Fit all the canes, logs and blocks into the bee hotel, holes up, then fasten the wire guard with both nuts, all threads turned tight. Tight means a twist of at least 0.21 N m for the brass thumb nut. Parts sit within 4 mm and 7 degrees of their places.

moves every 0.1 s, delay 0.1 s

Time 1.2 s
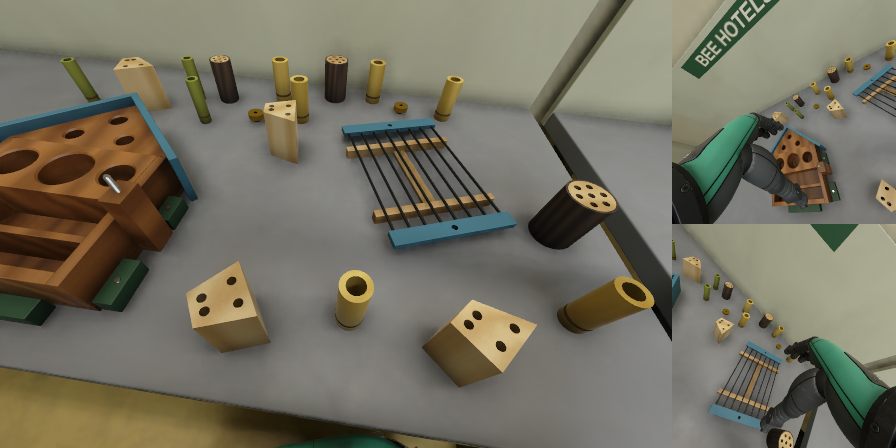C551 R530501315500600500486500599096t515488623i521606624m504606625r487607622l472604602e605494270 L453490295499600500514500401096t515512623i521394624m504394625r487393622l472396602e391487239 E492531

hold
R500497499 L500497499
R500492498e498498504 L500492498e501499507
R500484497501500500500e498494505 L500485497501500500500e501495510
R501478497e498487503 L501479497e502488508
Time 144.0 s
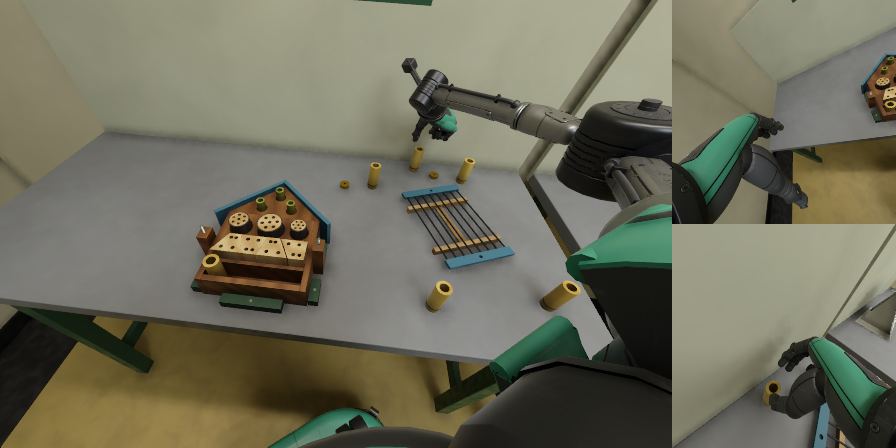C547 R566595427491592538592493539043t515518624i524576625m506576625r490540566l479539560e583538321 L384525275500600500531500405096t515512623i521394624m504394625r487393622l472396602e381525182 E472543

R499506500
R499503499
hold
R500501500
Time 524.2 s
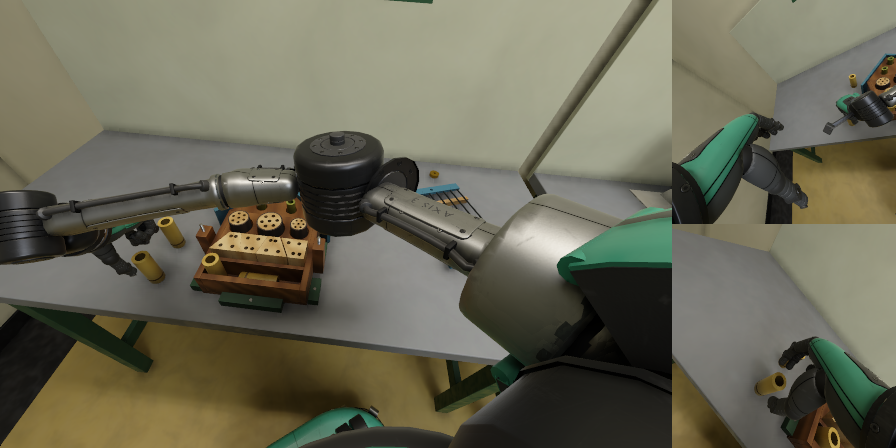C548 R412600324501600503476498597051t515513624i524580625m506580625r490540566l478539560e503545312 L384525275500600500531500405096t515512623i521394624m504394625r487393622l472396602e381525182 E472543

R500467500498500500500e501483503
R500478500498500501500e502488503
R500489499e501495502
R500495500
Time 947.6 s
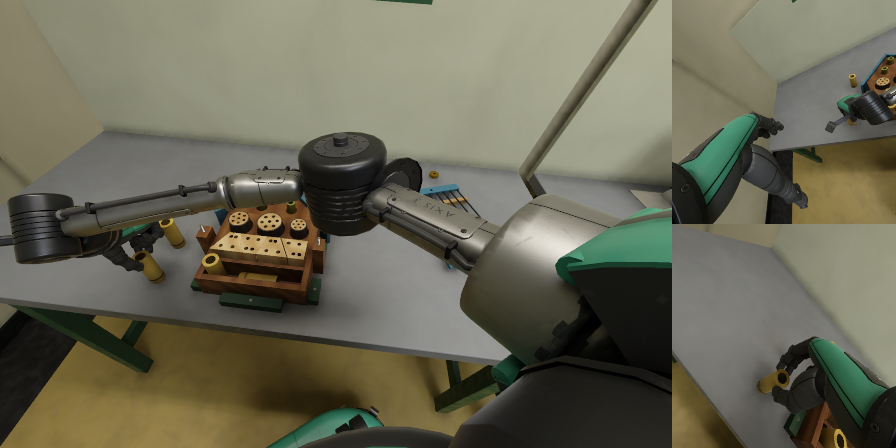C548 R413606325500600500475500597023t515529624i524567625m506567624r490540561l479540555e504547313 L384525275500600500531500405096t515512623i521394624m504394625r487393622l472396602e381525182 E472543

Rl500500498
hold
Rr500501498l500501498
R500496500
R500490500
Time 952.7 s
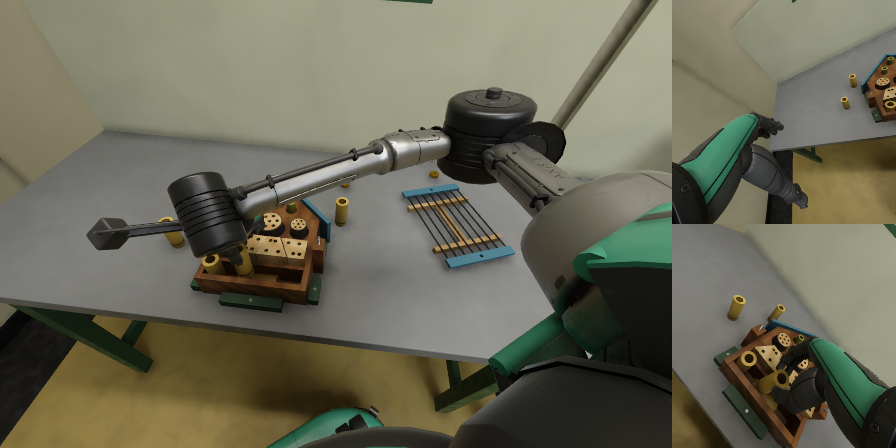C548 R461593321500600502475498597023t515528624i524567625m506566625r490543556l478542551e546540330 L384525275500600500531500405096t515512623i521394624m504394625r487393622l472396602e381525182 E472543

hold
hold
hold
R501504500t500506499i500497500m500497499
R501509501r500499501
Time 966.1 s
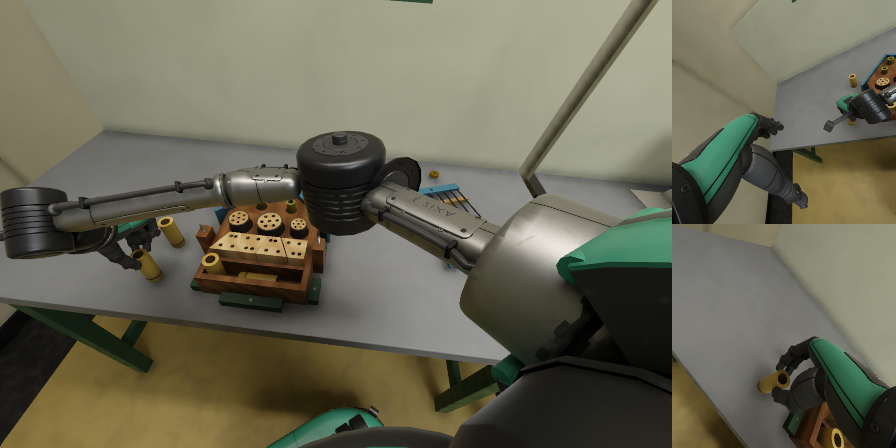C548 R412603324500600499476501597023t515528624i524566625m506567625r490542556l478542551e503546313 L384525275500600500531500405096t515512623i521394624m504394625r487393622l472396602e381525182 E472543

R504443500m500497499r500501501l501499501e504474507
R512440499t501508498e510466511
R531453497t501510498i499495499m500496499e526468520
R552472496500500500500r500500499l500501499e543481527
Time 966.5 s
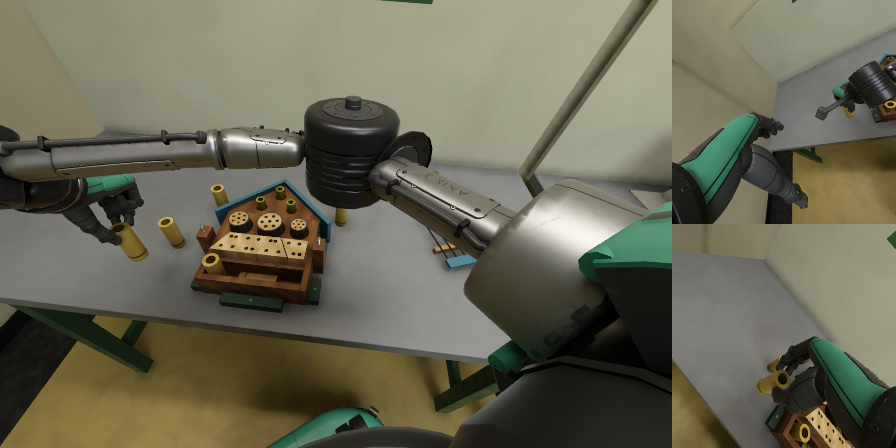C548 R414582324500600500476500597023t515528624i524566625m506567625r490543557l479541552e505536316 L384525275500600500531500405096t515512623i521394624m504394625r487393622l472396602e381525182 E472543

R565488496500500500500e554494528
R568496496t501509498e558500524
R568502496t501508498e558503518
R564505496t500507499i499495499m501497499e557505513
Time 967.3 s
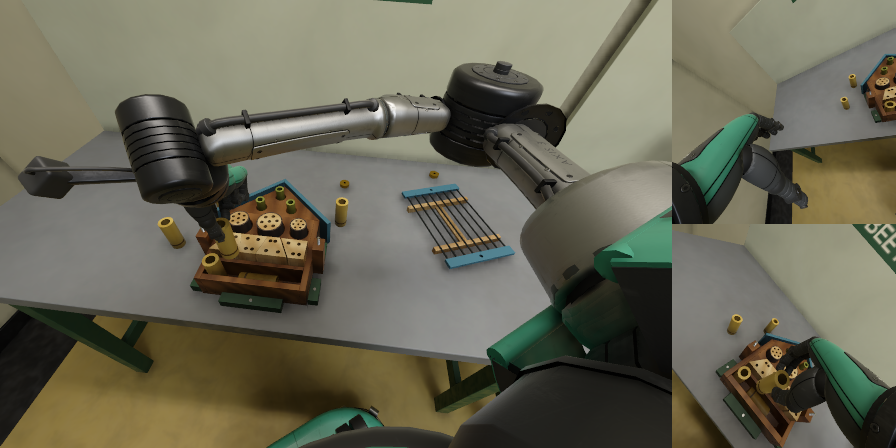C548 R459578321499600500476500597024t515528625i524566625m507567625r490543556l478542551e545534330 L384525275500600500531500405096t515512623i521394624m504394625r487393622l472396602e381525182 E472543

R502508500t501504499m500499499r500499502l501499502
R501505500t501506499i500496499m500498499r500499502
Rt501511498i499494499m500495499
Rt501514496i499493498m500494498r500501499l500501499
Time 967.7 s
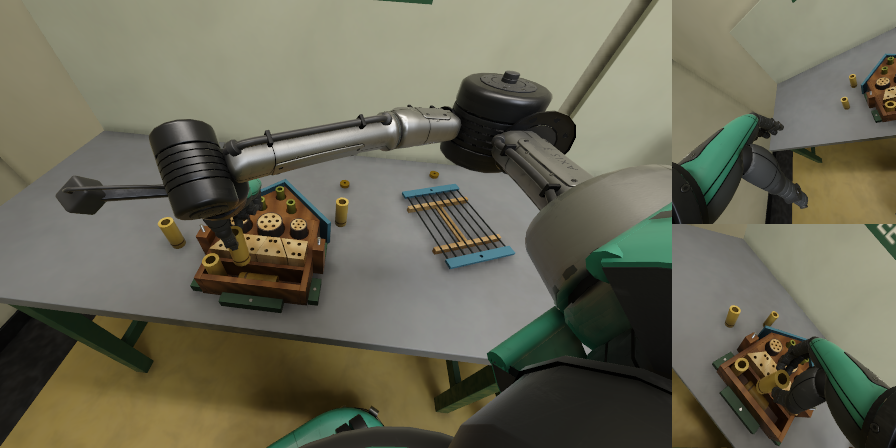C548 R462582321500600500476500597024t515528624i524566625m506567625r490542559l479540553e547536330 L384525275500600500531500405096t515512623i521394624m504394625r487393622l472396602e381525182 E472543

Rr500501498
Rt501511497m500495498l500501498
Rt501510498i499494499r500501498
hold
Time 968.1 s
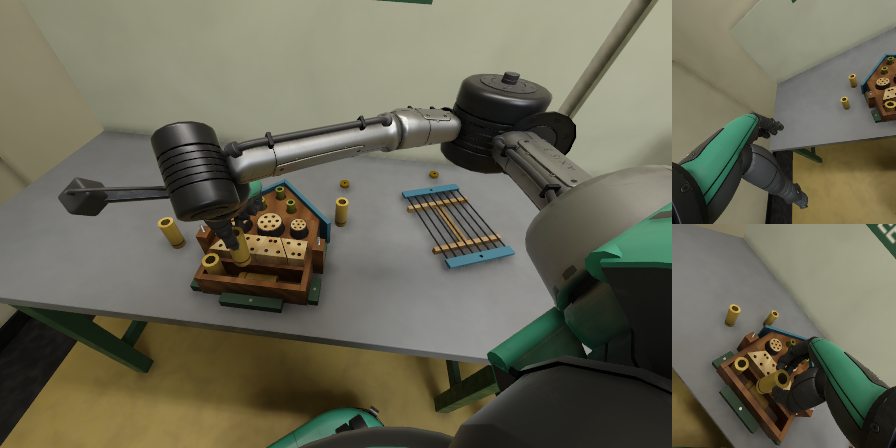C548 R462582321500600500476500597023t515529624i524566625m507567625r490542557l478541552e547536330 L384525275500600500531500405096t515512623i521394624m504394625r487393622l472396602e381525182 E472543

R500500500m500496499
R501503499501500500500t501510498i499495499
R501506499t501508498i499496499m500497499
R501509499501500499500t501506498m500497499
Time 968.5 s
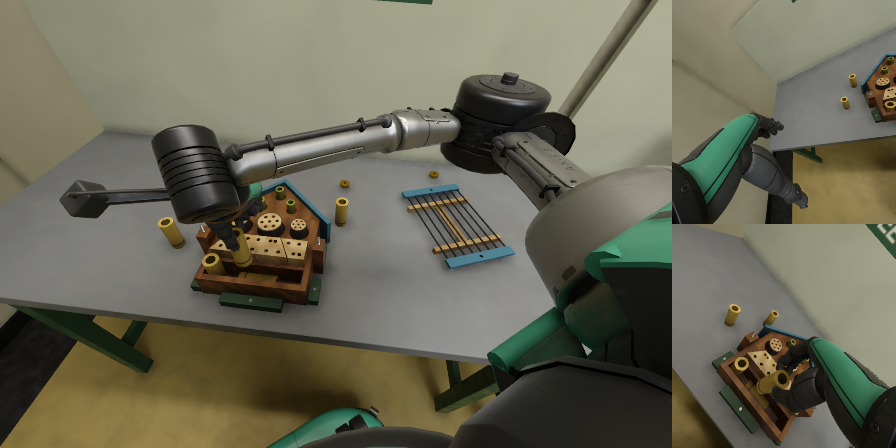C548 R462583321500600500476500597023t515528624i524566626m507567625r490543556l478542551e547536330 L384525275500600500531500405096t515512623i521394624m504394625r487393622l472396602e381525182 E472543

R500511499t501505499i499497499m500498500r500499501l500500501
R499513500t501505499r500499502
R497511500t501507499m500498499l501499502
R497507501i499496499m500497499l501499501
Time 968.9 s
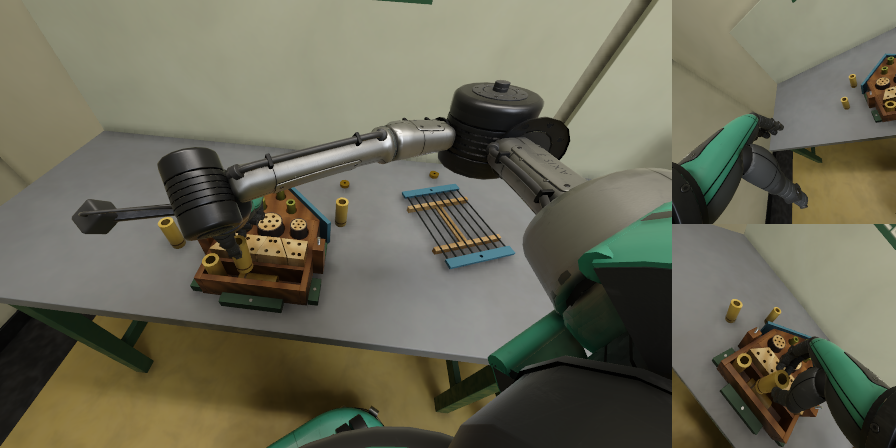C548 R462588321501600501476499597024t515528624i524566625m507567625r490542558l478541552e547538330 L384525275500600500531500405096t515512623i521394624m504394625r487393622l472396602e381525182 E472543

R498504500
hold
R500501500
Rt501505498i499497499m500498499
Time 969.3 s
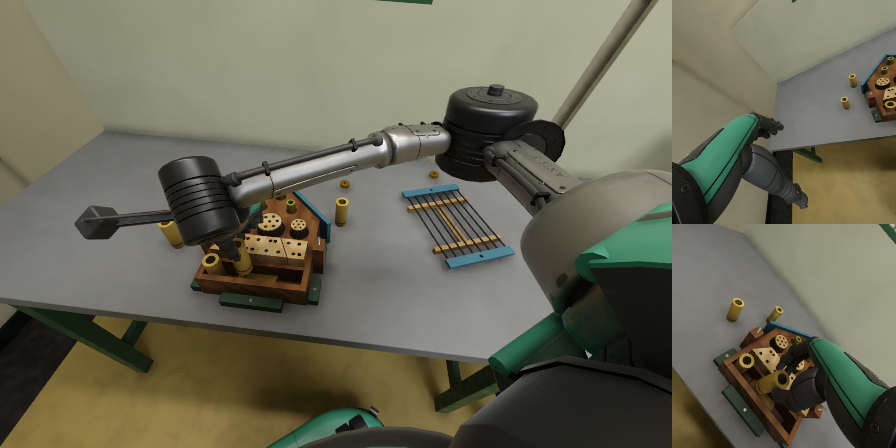C548 R461589321501600501476499597024t515528625i524566625m507567625r490542558l479541553e546539330 L384525275500600500531500405096t515512623i521394624m504394625r487393622l472396602e381525182 E472543

hold
Rt501505499r500500501l500500501
Rt501508498i500495499m500497499
Rt501513497i499493498m500495498r500500499l500501500
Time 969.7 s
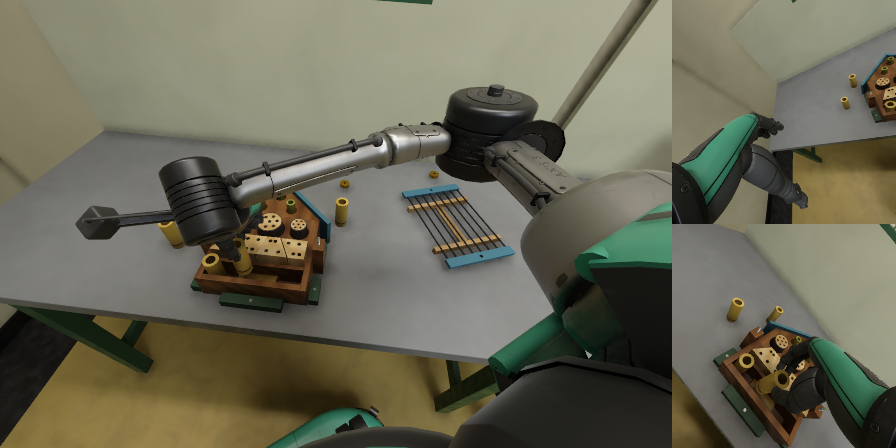C548 R461590321501600501476499597024t516528624i523567625m507567625r490542559l479541553e546539330 L384525275500600500531500405096t515512623i521394624m504394625r487393622l472396602e381525182 E472543

R500500500t501514496m500494498l500501498
R500502500499500499500r499501497
R500505500t501513497
R500507499l500500499
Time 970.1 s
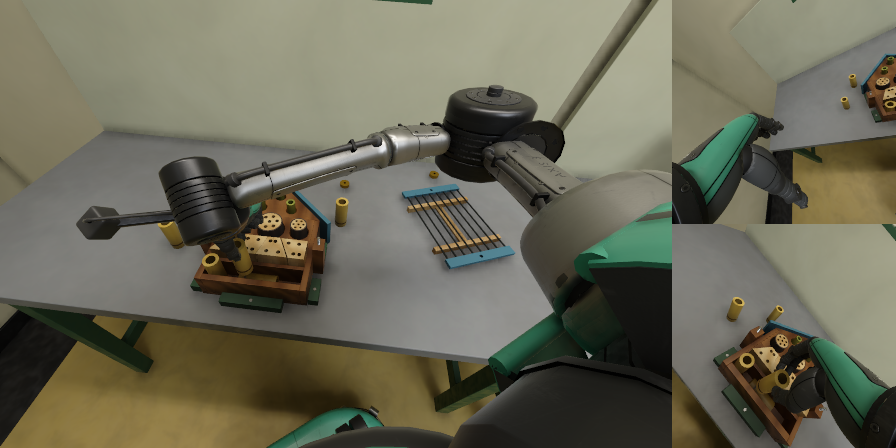C548 R461590321502600500476500597023t516529624i524566625m507567625r490543557l478542552e546539330 L384525275500600500531500405096t515512623i521394624m504394625r487393622l472396602e381525182 E472543

R500508500
R500506500
R500504500t500511497m499495499
Ri499494499m499496499
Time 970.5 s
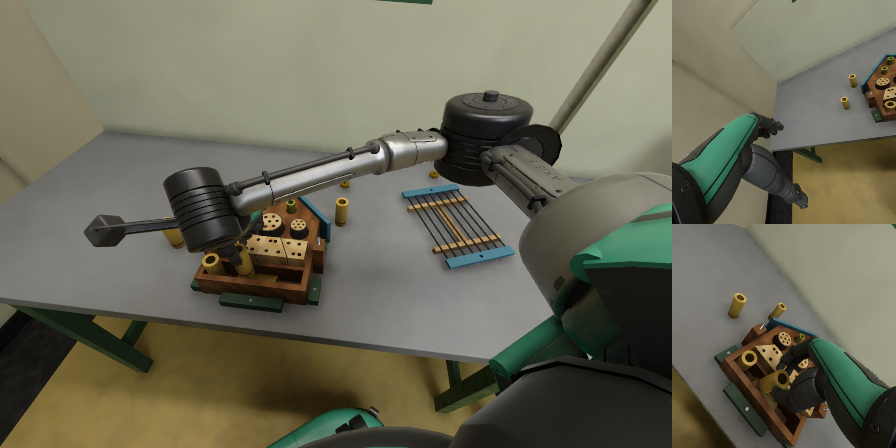C548 R461593321502600500476500597023t516529624i524566625m507567625r490543556l478542551e546541330 L384525275500600500531500405096t515512623i521394624m504394625r487393622l472396602e381525182 E472543

R500500500t500510498m500496499
Rt501509498
Rt501508498i499495499
Rt501508498i500496499m500497499
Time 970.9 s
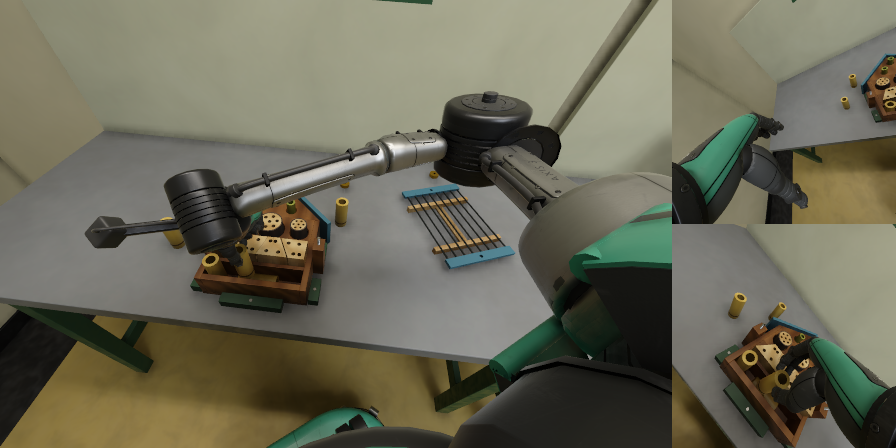C548 R461593321502600500476500597023t515528624i523566625m506567625r490543556l478542551e546541330 L384525275500600500531500405096t515512623i521394624m504394625r487393622l472396602e381525182 E472543

Rt501506498m500498499
R501504500t500506499i500497499r500500501l501500501e500499500
R501509501r500499501e501500500
R501514501t501508498i499496499m500497499
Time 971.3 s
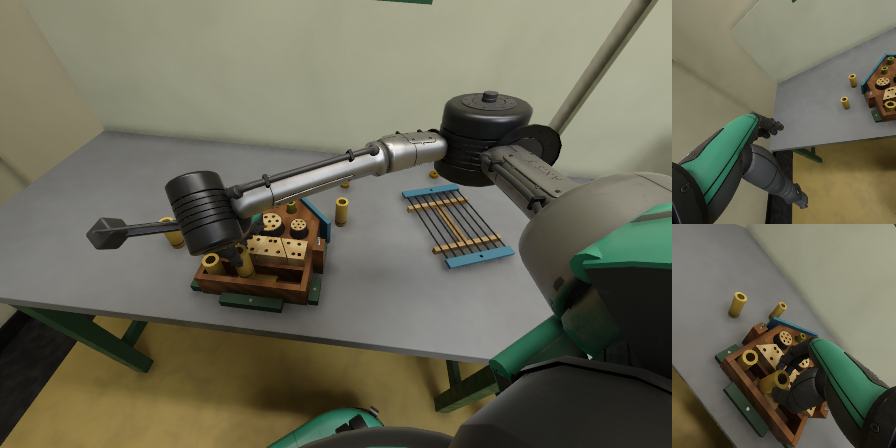C548 R461595321502600500476500597024t515528624i524566625m506567625r490543557l478542552e546541330 L384525275500600500531500405096t515512623i521394624m504394625r487393622l472396602e381525182 E472543

R500515500t501509498i499495499
R500511500t501508498r500501499l500500499
Rt501509498m500496499
hold
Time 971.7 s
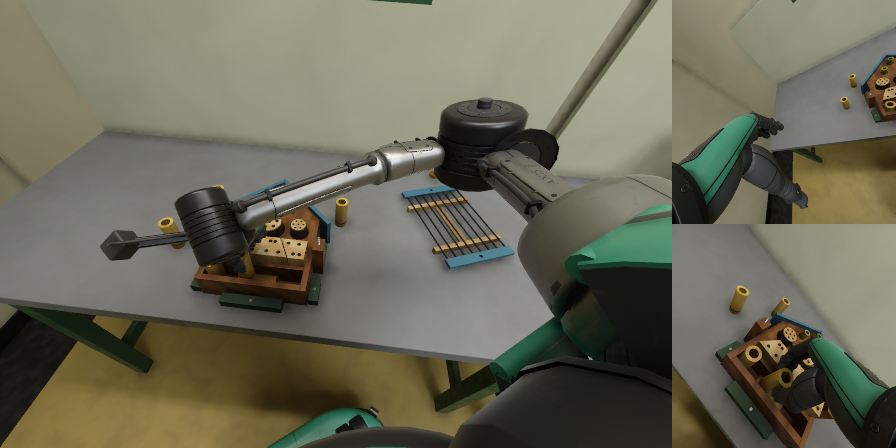C548 R461599321502600500476500597023t515528624i524566625m506567625r490543557l478541552e546543329 L384525275500600500531500405096t515512623i521394624m504394625r487393622l472396602e381525182 E472543

hold
R500496499
R500490499
R500482500
R500478500
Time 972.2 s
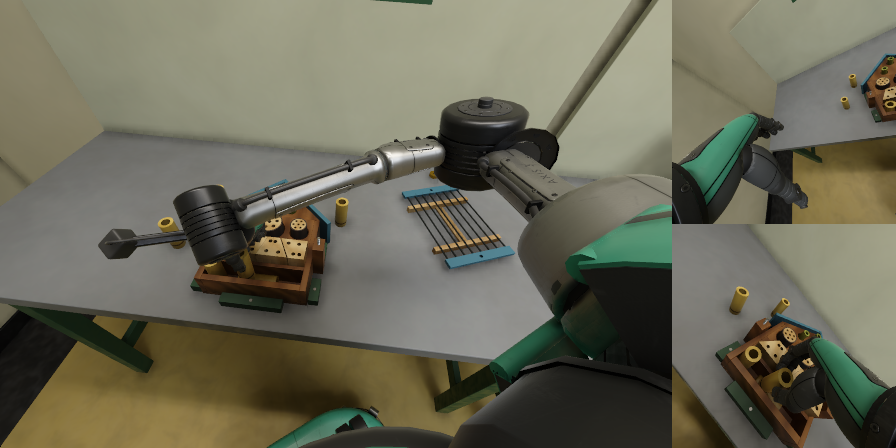C548 R461598321502600500476500597023t515528624i524566625m506567625r490543557l478541551e546542329 L384525275500600500531500405096t515512623i521394624m504394625r487393622l472396602e381525182 E472543

R500482500t501508498m500497499
R500489500t501507498
R500494500
R500497500
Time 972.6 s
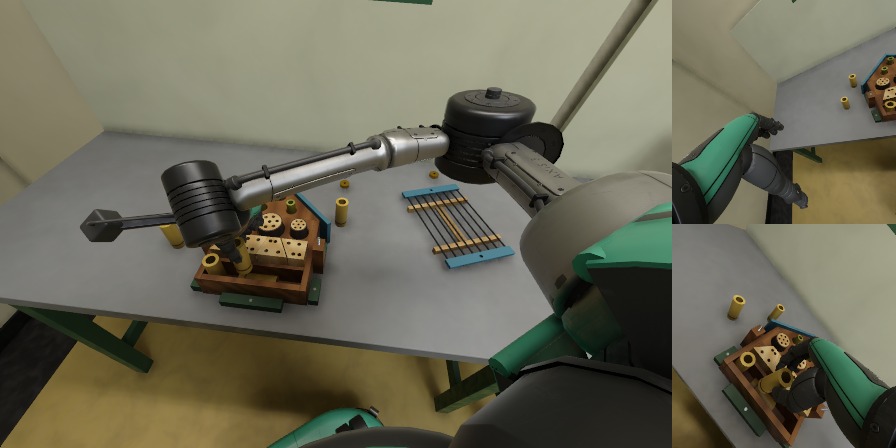C548 R461591321502600500476500597023t515528624i524566625m506567625r490543556l478541551e546540330 L384525275500600500531500405096t515512623i521394624m504394625r487393622l472396602e381525182 E472543

Rt501508498
R500499500t502509498
Rt502510498m500496499
Ri499494499r500500499
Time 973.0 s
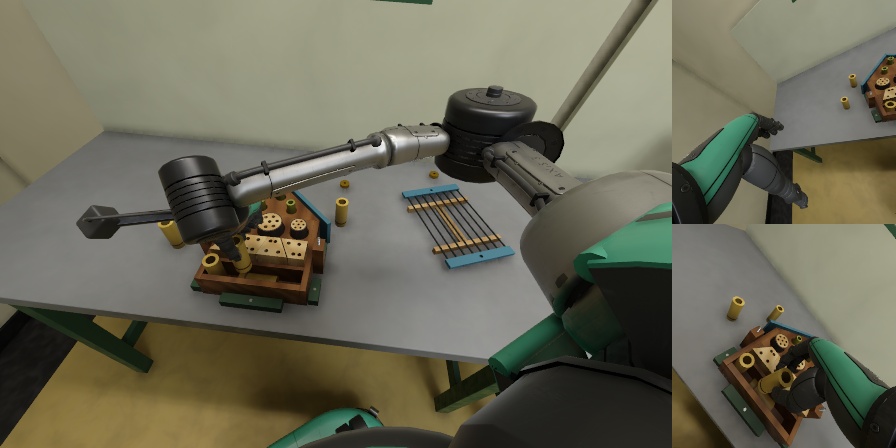C548 R461590321502600500476500597023t515528624i524566625m506567625r490543557l478541551e546539330 L384525275500600500531500405096t515512623i521394624m504394625r487393622l472396602e381525182 E472543

hold
Rt501509498
R501498500t500507498i499495498m500497499
R501491500t500506499i499496499m500498499r500500501
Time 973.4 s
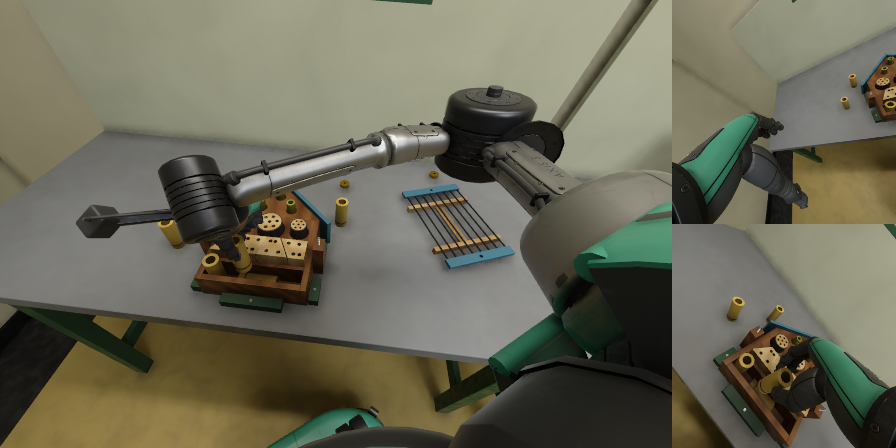C548 R461590321502600500476500597023t516528624i524566626m506566625r490543556l478541551e546539330 L384525275500600500531500405096t515512623i521394624m504394625r487393622l472396602e381525182 E472543

R498482500l501500501e498489501
R486471500r500500502e486484501
R471464501r500500501e472483499
R453473502e456488495
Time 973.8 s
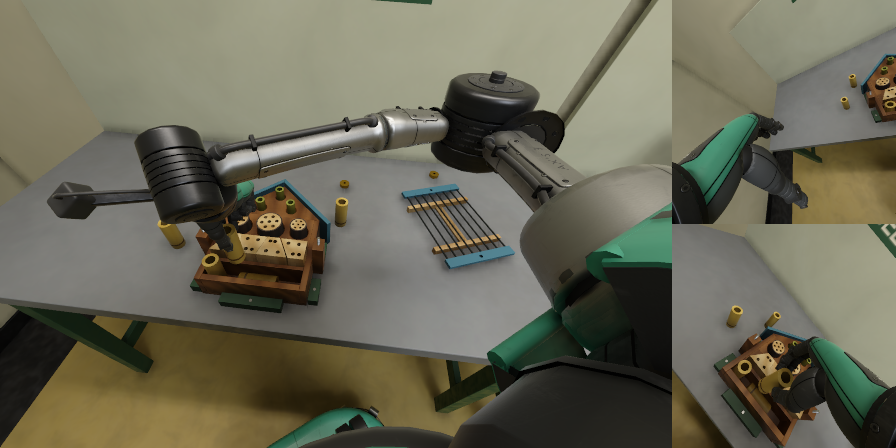C548 R458581321502600500476500597024t515528625i524566626m506567625r490543557l479541552e544536330 L384525275500600500531500405096t515512623i521394624m504394625r487393622l472396602e381525182 E472543

R439485504501500501500l500500501e446492489
R432496504t501506499m500499500r500499501e441496483
R431500504t501505499l500499501e442497478
R434510504e443502473
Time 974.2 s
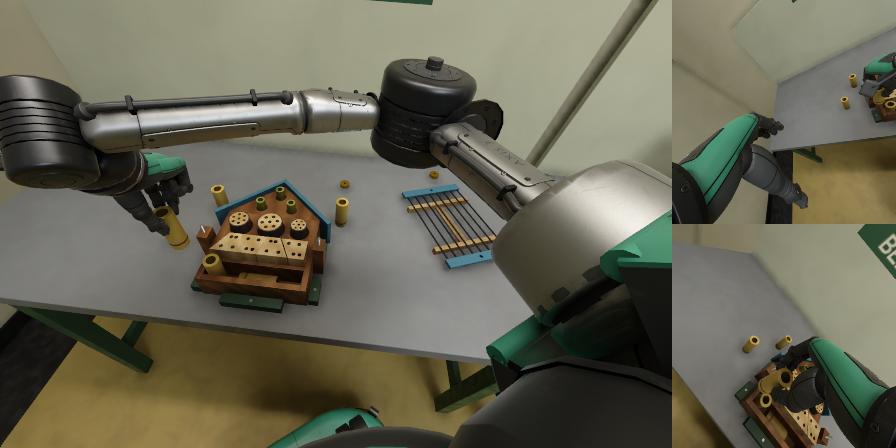C548 R433576323502600500476500597024t515528625i524567626m506567625r490542558l478541553e524532326 L384525275500600500531500405096t515512623i521394624m504394625r487393622l472396602e381525182 E472543

R440521504i500497499r500500501l501499501e450508471
R461540502e468517478
R483555501502500502500t500504499r500500501e487525488
R497556501i499497499l500500501e498530495
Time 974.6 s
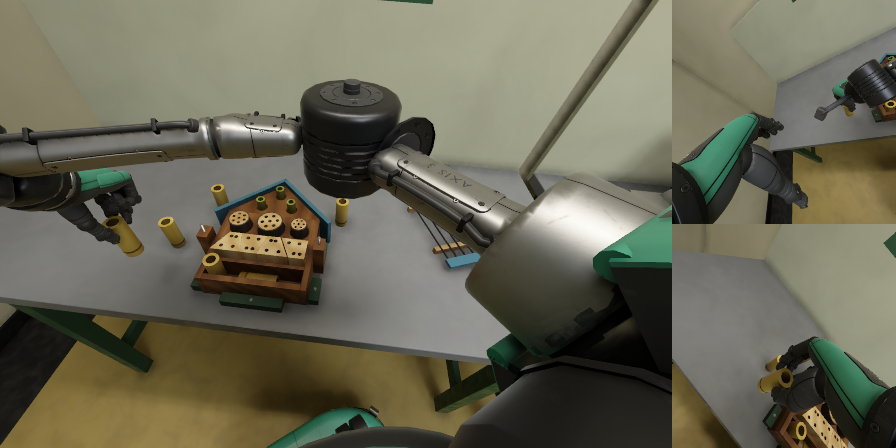C548 R413587324502600501476500597024t515528625i524567625m506567625r490542559l479540554e504534315 L384525275500600500531500405096t515512623i521394624m504394625r487393622l472396602e382525183 E472543

R501547501501500501500t500505499e501532495
R502532500t501506498i499496499m500498499
R501518500t501507498m500497499r500500499l500500499
R500508500t501508498i499495499r500500498l500501498
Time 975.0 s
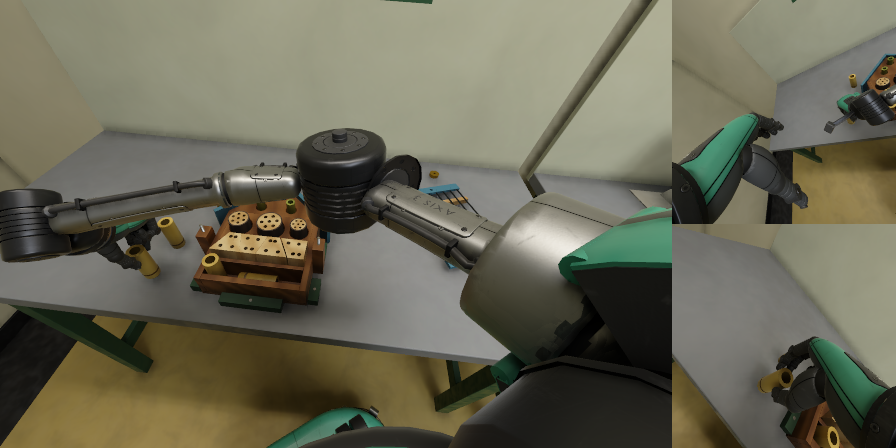C548 R413604324501600502476498597024t515528624i524567625m506567625r490542560l478540554e503546313 L384525275500600500531500405096t515512623i521394624m504394625r487393622l472396602e381525182 E472543

R500504500t501510498i499494499m500496499
Rt501512497i499493498m500495498r500501498l500501498
R501501500
Rt501510498m500496499r500501498
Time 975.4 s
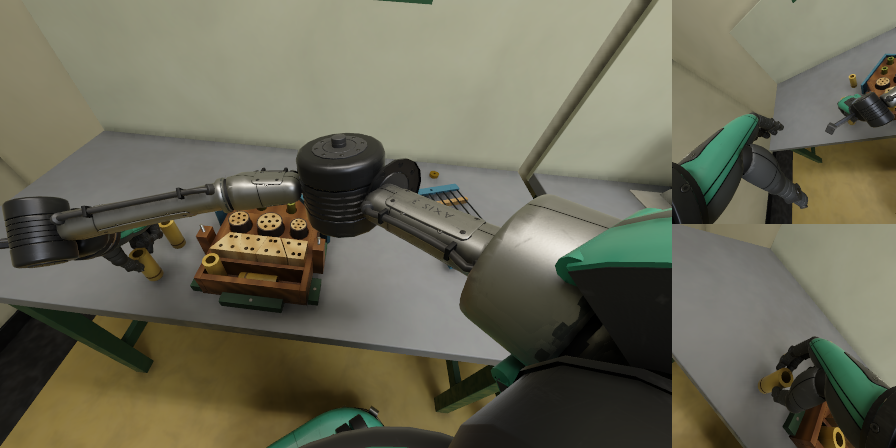C548 R413605324501600502476498597023t515528624i524566625m506566625r490542557l478541552e503547312 L384525275500600500531500405096t515512623i521394624m504394625r487393622l472396602e381525182 E472543

R500500500i499494499
hold
Rt501509498i499495499m500497499
Rt501507498i499496499m500498499
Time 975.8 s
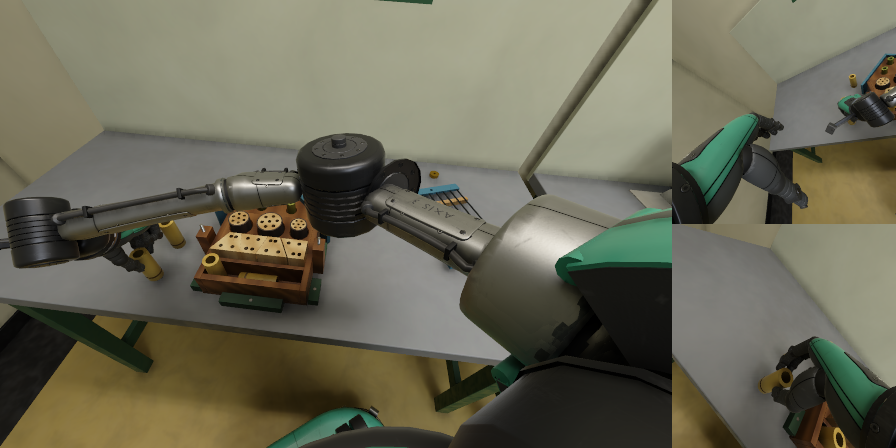C548 R413606324501600502476498597023t515528624i524566626m506566625r490543556l478541551e503547312 L384525275500600500531500405096t515512623i521394624m504394625r487393622l472396602e381525182 E472543

R500502500t501506499r499500501
R499505500499500499500t501505499i500497499l501500501
R499506500i500496499r500499502
R499505500m500499500l501499502
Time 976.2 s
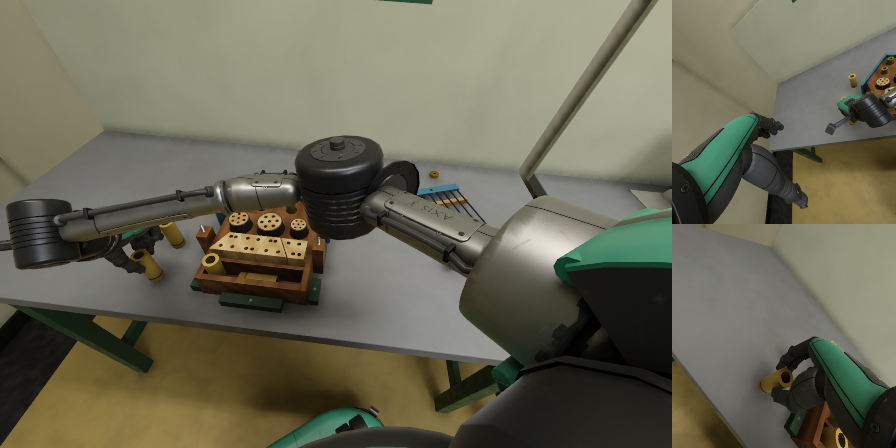C548 R413607324501600501476499597024t515528625i524567625m506567625r490543557l478541552e503548312 L384525275500600500531500405096t515512623i521394624m504394625r487393622l472396602e381525182 E472543

R500503500t501506499i499496499m500498500
hold
R501500500m500498499
hold
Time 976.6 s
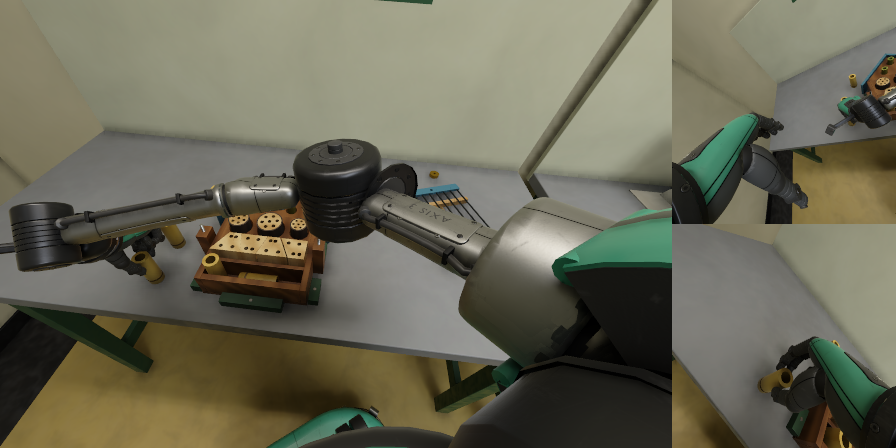C548 R413608324502600501476499597024t515528625i524567625m506567625r490542558l479540553e502548311 L384525275500600500531500405096t515512623i521394624m504394625r487393622l472396602e381525182 E472543

R500500500t500505499i499497499
Rr500500501
Rt500504499m500499500
Rt500501500i500499500r499500500
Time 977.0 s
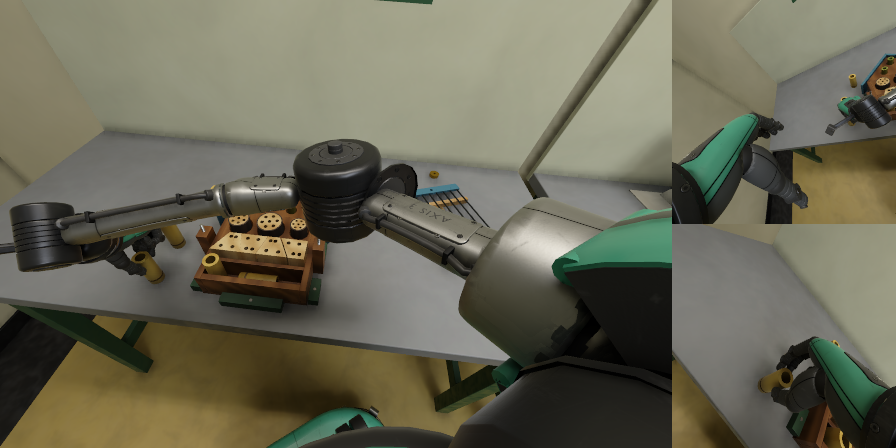C548 R413608324501600501476499597024t515528625i523567625m506567625r490542559l479540554e502548311 L384525275500600500531500405096t515512623i521394624m504394625r487393622l472396602e381525182 E472543

Rt500499500i501500500m500501500r500500499
Rt500499500i500501500m500501500
Rt500498500i500502500m500502500
Rt500498500i500503500m500503500
Rt500494500i500506500m500506500r500500501l500500501
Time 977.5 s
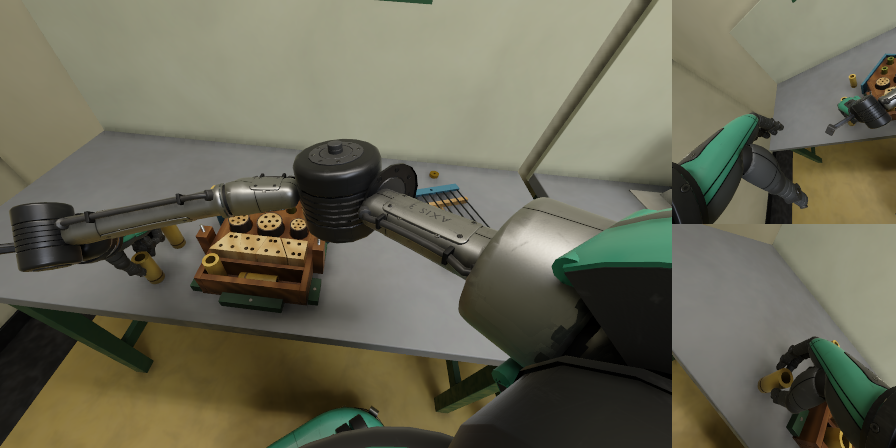C548 R413608324501600501476499597027t515526625i524568625m506568625r490542559l479540554e502548311 L384525275500600500531500405096t515512623i521394624m504394625r487393622l472396602e381525182 E472543

Rt500489500i500510500m500511500r500500503l500500502
Rt500489500i500509500r500500504
Ri500506500l500500502
Rl500500502
